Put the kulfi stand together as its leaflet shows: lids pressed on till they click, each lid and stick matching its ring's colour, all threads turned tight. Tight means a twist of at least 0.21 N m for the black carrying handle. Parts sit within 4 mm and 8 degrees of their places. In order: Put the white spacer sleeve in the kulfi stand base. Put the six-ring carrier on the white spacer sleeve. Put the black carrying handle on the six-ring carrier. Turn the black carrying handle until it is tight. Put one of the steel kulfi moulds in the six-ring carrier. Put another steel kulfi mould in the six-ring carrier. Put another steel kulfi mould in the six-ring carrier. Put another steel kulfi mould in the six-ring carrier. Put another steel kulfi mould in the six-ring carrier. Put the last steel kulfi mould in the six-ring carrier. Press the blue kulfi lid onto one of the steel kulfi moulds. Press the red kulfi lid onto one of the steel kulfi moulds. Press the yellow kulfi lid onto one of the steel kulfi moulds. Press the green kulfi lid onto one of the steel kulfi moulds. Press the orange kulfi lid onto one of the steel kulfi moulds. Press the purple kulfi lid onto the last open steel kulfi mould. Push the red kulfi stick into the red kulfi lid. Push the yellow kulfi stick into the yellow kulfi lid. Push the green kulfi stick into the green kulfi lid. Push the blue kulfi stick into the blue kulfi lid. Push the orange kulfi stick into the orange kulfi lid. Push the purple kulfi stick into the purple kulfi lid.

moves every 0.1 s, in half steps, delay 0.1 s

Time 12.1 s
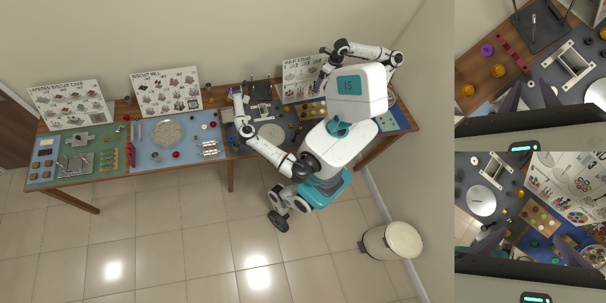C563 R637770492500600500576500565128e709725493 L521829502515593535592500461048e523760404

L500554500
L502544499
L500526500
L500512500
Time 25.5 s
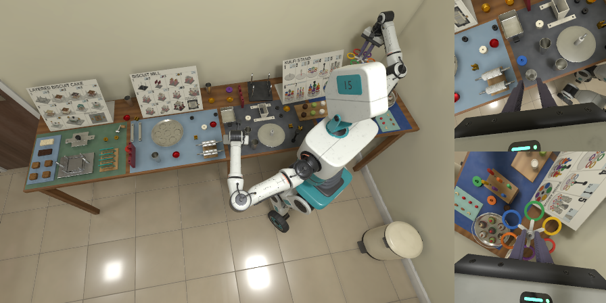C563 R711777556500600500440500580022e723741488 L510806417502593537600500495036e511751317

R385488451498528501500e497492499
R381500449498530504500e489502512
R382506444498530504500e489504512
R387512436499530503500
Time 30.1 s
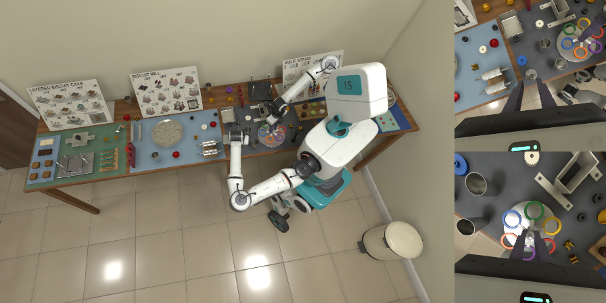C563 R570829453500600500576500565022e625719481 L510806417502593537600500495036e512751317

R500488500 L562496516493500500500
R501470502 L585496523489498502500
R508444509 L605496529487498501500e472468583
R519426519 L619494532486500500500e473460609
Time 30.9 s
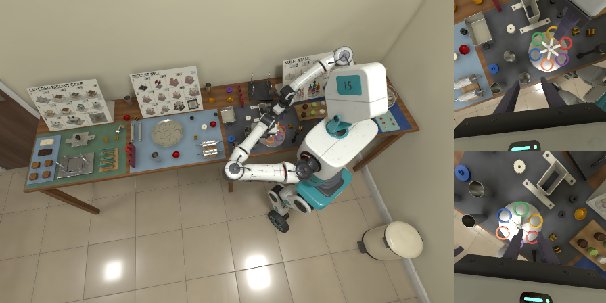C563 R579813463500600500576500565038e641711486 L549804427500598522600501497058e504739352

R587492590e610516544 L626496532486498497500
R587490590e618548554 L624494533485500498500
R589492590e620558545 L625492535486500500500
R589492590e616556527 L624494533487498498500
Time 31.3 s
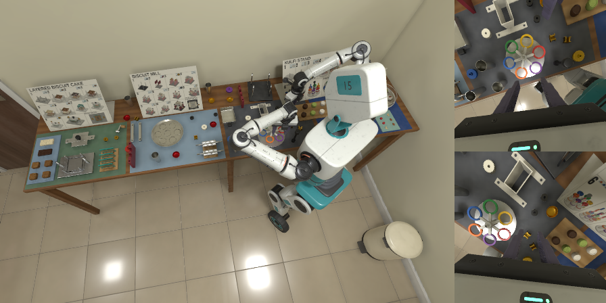C563 R601810485499600499576501565038e674718499 L580803435500600509600501498058e520729393

R587492590e609562517 L612498529489498497500
R587492590e602558505 L595502523489500497500
R588490592 L559514515
R587490590e580548488 L523524507
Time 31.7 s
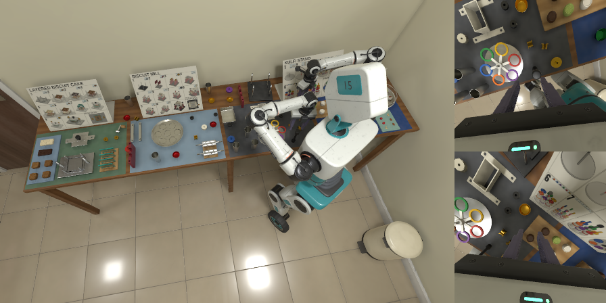C563 R621809504499600499576501565038e698731500 L603803441499600500600501499058e536727410

R576490580 L504522502
R564494569 L501514502
R546496551
R530496533 L500502500500500500500
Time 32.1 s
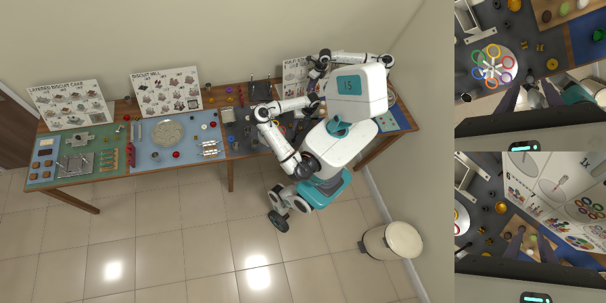C563 R635807519499600499576501565038e707737498 L605807441500600500600500499058e536729411

R514496515
hold
hold
hold
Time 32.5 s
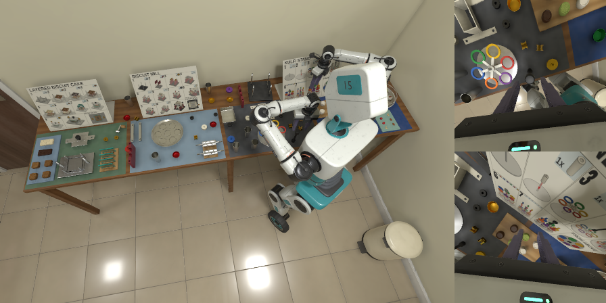C563 R639806523500600500576500565038e710738497 L605807441500600500600500499058e536729411

hold
L498514501
L498530501
L500542500
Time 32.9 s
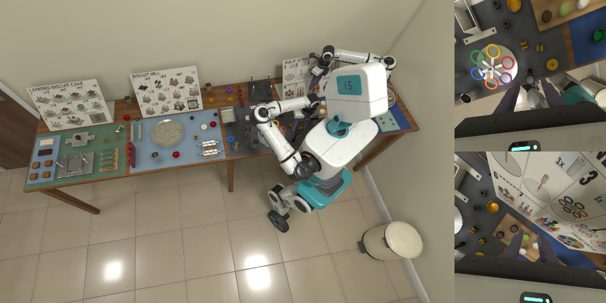C563 R639806523500600500576500565038e710738497 L604809442500600500600500499058e536731412

L501544502
L500534500
L500522500
L500510500
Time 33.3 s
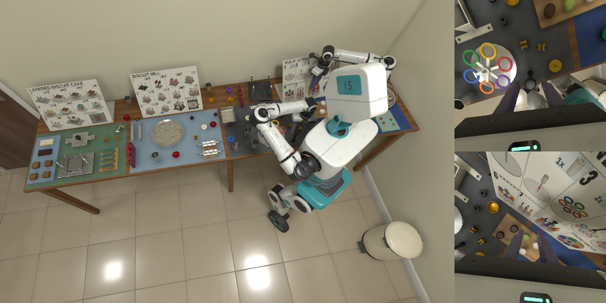C563 R639806523500600500576500565038e709738497 L604817442500600500600500499058e537734413

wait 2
L500500500500500500460
L500500500500500500460
L500500500500500500460
hold
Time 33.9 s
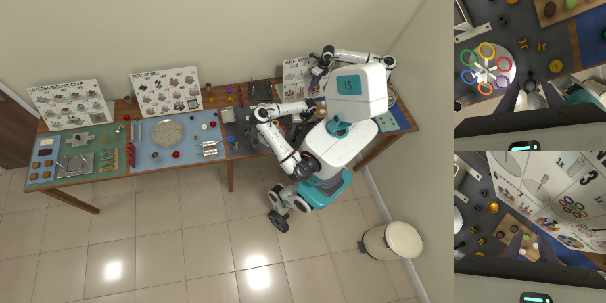C563 R639806523500600500576500565038e709738497 L605818442500600500600500499058e537735413

L500500500500500500460
L500500500500500500468
hold
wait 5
L500488500
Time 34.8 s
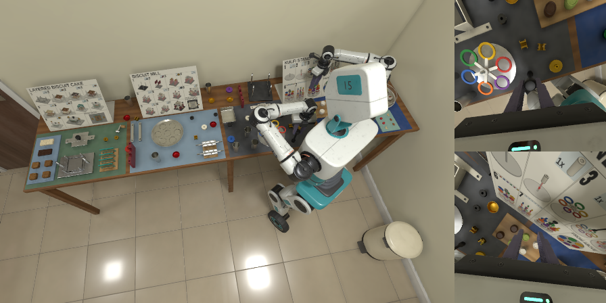C563 R639806523500600500576500565038e709738497 L605818442500600500600500499030e537735413

L498470501500498500500
L494446501500494500500
L490426504500488500500
L475412509498470501500
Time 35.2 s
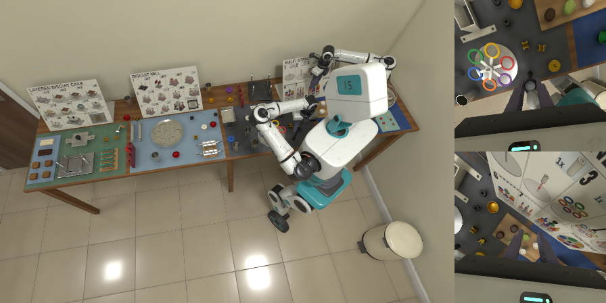C563 R639806523500600500576500565038e709738497 L603807442500600501600500504030e536729411

L458410512498450501500
L444426516500434500500
L437448520500426500500
L436468521500424500500
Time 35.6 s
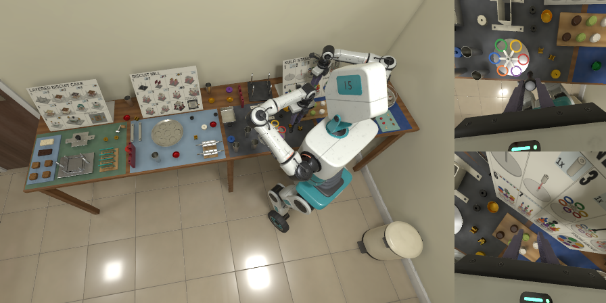C563 R639806523500600500576500565038e709738497 L594792445500600500591500542030e532722404

L434482520498422501500
L433490521498422501500
L436496521500424500500
L440506521501428502500e490488476
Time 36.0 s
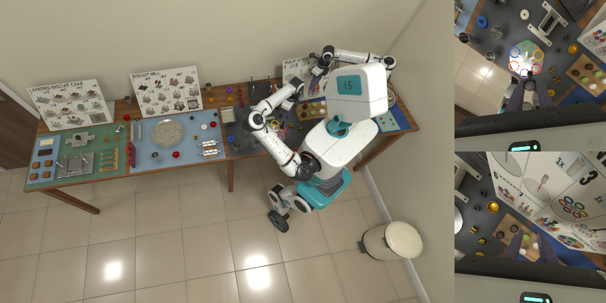C563 R639806523500600500576500565038e710738497 L578788450501600500545500589030e526718395

L447514517501436502500
L469520510501460502500
L486524504500484500500
L497522502
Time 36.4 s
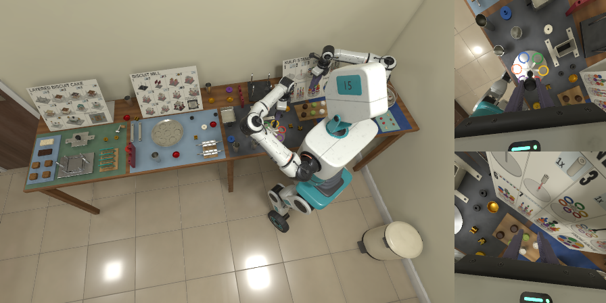C563 R639806523500600500576500565038e710738497 L570791453500600500514500599030e525718393

L500514500
hold
L500502500
hold
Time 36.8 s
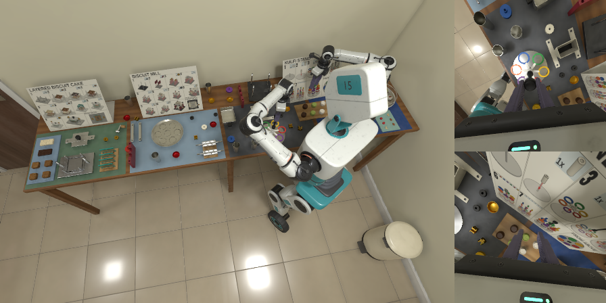C563 R639806523500600500576500565038e709738497 L570794453501600500514500599030e525719393

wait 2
L500508500
L500516500
L500518500
L500516500
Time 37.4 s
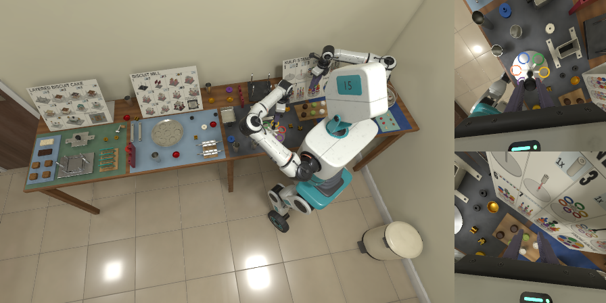C563 R639806523500600500576500565038e709738497 L570796453501600500514500599030e524720393

L500514500
L500512500
L500512500
L500512500
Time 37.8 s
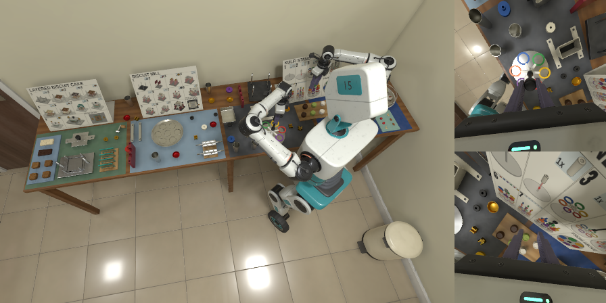C563 R639806523500600500576500565038e709738497 L570800453501600500514500599030e524722394

hold
hold
L498506501500536500500
L497508499501574502500
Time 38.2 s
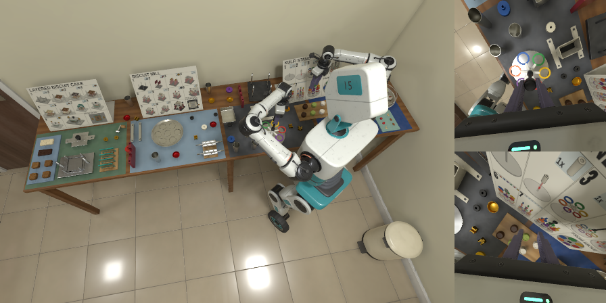C563 R639806523500600500576500565038e709738497 L570800453501600500518500598030e524722394

L497510499501596502500
L498512501500606500500
L498514501500612500500
L498514501500614500500e494522506
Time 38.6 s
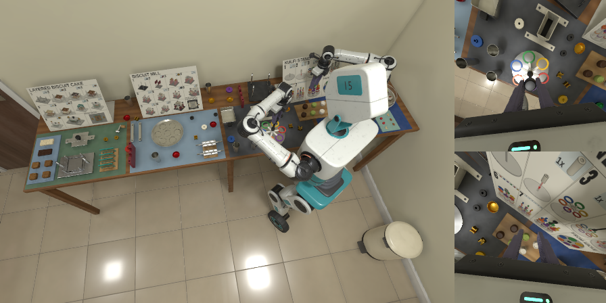C563 R639806523500600500576500565038e709738497 L570800453500600500585500552030e522728395

L498514501500614500500
L498514501500614500500
L498514501500614500500
L498514501500608500500
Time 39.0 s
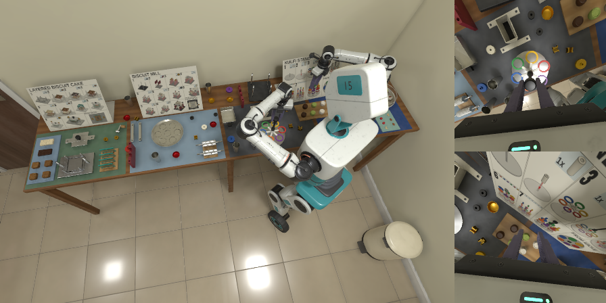C563 R639806523500600500576500565038e709738497 L570800453500600500598500480030e521731396

L498514501500582500500
L498514501500554500500
L500514500500540500500
L500514500500538500500
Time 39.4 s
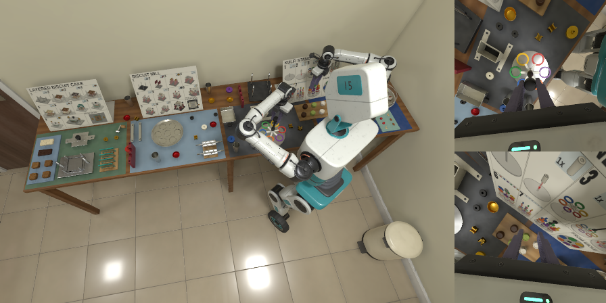C563 R639806523500600500576500565038e709738497 L570800453500600500573500431030e520734396

L500514500500538500500
L500514500500544500500
L500514500500570500500
L500514500500598500500e497516502
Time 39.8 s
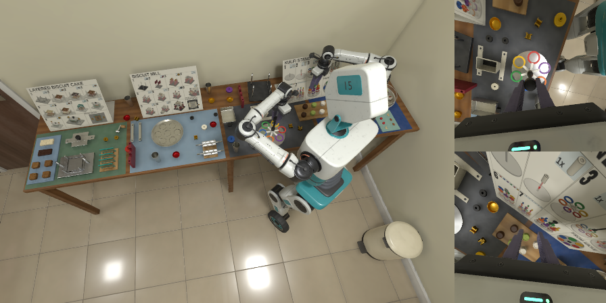C563 R639806523500600500576500565038e709738497 L570800453500600500538500408030e519737397

L500514500500610500500e497516502
L500514500500614500500e498518504
L500514500500614500500
L500514500500614500500
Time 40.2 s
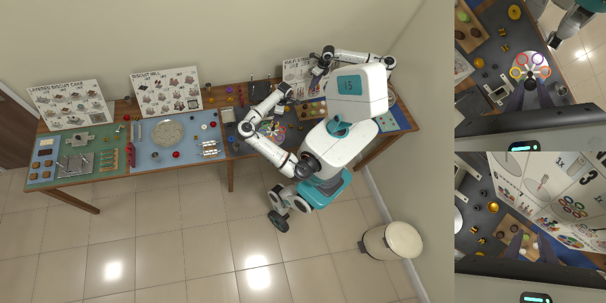C563 R639806523500600500576500565038e709738497 L570800453500600500466500406030e519738397

L500514500500614500500
L500514500500614500500
L499512498500614500500
L499508498500612500500
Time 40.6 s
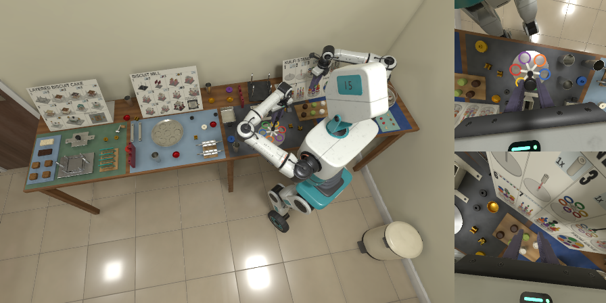C563 R639806523500600500576500565038e709738497 L570800453500600500407500464030e519742398

L499504498500602500500
L499502498500586500516
L499500498500552500500
L499500498500520500500
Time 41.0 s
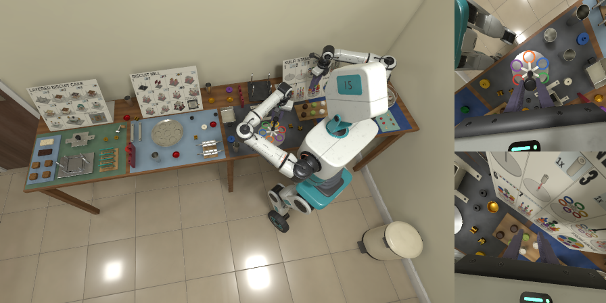C563 R639806523500600500576500565038e710738497 L570800453500600500406500534030e519745399

hold
hold
hold
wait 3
L500500500500464500500e502488499
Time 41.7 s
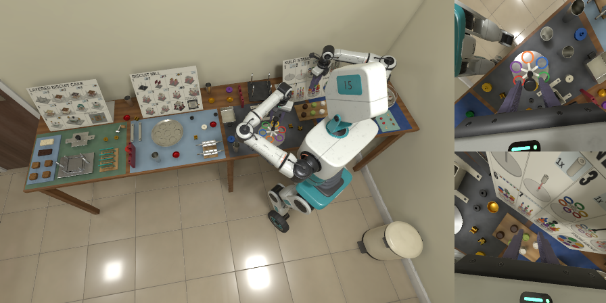C563 R639806523500600500576500565038e709738497 L569800453500600500407500536046e519745399

L500500500500428500500
L501500502500406500500
L500500500500396500500
L500500500500392500500
